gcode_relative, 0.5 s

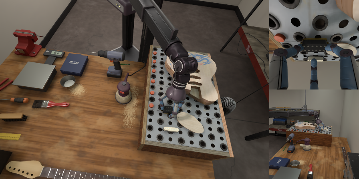R 407 960 225, 29 31 -91, -32 92 21, 57, tips 0 -40 146, 34 22 146, -26 14 145. Camera 748 1033 855, -37 -37 -85, -79 61 7

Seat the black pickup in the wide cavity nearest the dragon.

G91 G1 X0.0 Y-0.1 Z43.1 A0.4 B-0.4 C0.0 S41.3
M100 (thumb) 0.0 1.3 0.7
M100 (index) -0.2 -1.2 0.1
